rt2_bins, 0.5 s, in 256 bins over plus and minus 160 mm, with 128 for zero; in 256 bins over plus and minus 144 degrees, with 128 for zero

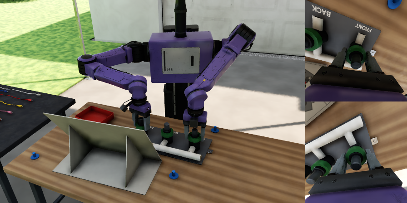R 449 -180 64, 1 0 -100, -54 -84 -1, 57. L 533 65 65, 0 0 -100, 18 98 0, 57. Base. Camera 1519 25 799, -86 -12 -49, -10 99 -6

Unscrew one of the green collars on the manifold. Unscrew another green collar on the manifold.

0 128 128 129 128 128 183 141 128 128 129 128 128 183 141 128 128 128
